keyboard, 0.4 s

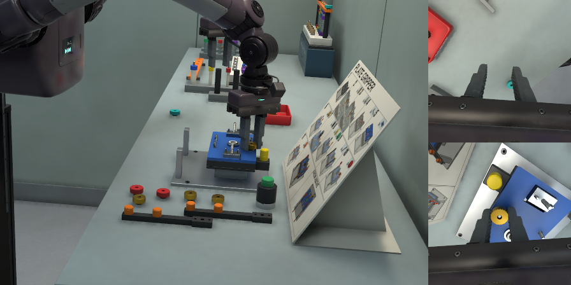R 109 444 1342, 0 100 0, -85 0 -53, 24. L 35 343 1728, 0 100 0, -83 0 -56, 36. Base. Camera 525, 2 32 95, 100 -6 0

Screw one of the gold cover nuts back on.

R> e45 x23
